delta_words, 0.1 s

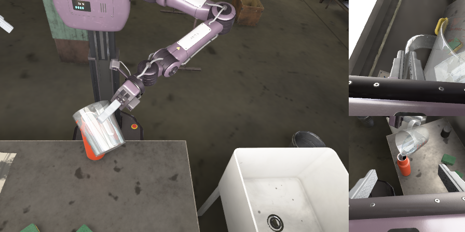R -391 403 522, 73 68 -10, -14 1 -99, 110. L -121 554 428, -55 18 -82, -29 88 38, 10. Camera 944, 12 76 64, 99 -15 0

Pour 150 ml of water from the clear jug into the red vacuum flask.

R right 0 tipaway 0 L left 1 up 2 away 1 tipaway 0 close 10
